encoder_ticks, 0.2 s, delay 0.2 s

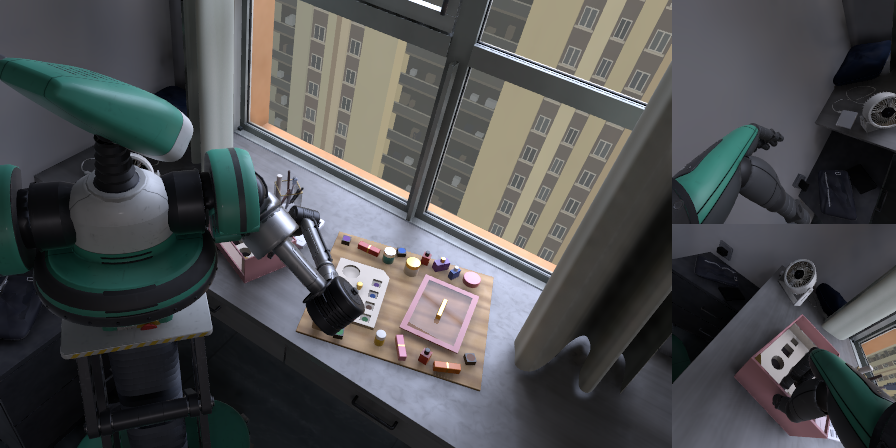R joints -51 32 30 128 65 -55 -40, 248 -346 891, 0 -1 -100, 85 52 0, 0, tips 16 37 124, 16 56 127, 6 45 63, -10 43 56, -22 42 50. L joints 88 78 -58 124 76 -93 51, 421 301 1268, 0 -1 -100, -98 -17 0, 96, tips 15 12 123, 21 -106 124, 4 -106 125, -13 -107 122, -28 -104 102. Torso joints 381. Base. Camera -843 -53 2046, 68 -30 -67, -30 -95 13
1472,2407,2389,3503,2790,1424,1589,0,16,37,124,16,56,127,6,45,63,-10,43,56,-22,42,50,3054,2940,1392,3455,2914,995,2632,96,15,12,123,21,-106,124,4,-106,125,-13,-107,122,-28,-104,102,381,0,0,2048

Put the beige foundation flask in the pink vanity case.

1473,2408,2388,3501,2790,1424,1589,11,15,29,124,15,65,125,6,44,71,-10,40,62,-21,39,57,3054,2940,1391,3454,2914,995,2632,96,15,12,123,21,-106,124,4,-106,125,-13,-107,122,-28,-104,102,381,0,0,2048
